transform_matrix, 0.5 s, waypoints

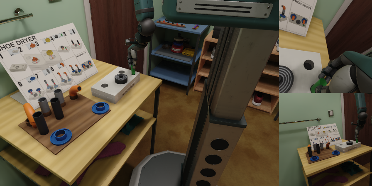R 313 -234 100, -2 18 -98, 56 -81 -16, 14, tips 16 32 124, 23 60 125, 6 60 125. Base. Camera 104 637 577, 15 -79 -59, -98 -20 2
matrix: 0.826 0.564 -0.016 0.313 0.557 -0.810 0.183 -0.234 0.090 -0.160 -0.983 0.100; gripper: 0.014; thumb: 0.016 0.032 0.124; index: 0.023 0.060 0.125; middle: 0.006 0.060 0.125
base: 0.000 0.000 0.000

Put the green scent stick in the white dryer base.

matrix: 0.822 0.569 0.019 0.314 0.561 -0.816 0.143 -0.235 0.097 -0.107 -0.990 0.097; gripper: 0.000; thumb: 0.017 0.040 0.122; index: 0.022 0.055 0.124; middle: 0.006 0.057 0.124
